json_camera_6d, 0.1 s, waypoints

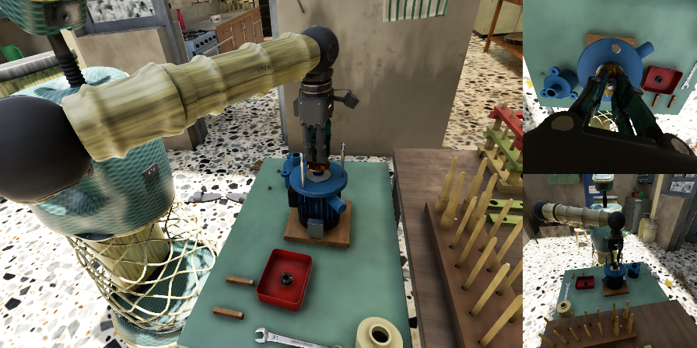R 134 -53 687, 13 82 56, -46 55 -70, 18. Camera 597, -13 -81 -57
{"arm": {"position": [0.134, -0.053, 0.687], "rotation": [0.880, 0.171, -0.443, -0.458, 0.552, -0.697], "gripper": 0.018}}

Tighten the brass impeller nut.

{"arm": {"position": [0.135, -0.052, 0.687], "rotation": [0.993, -0.088, -0.082, -0.017, 0.572, -0.820], "gripper": 0.018}}
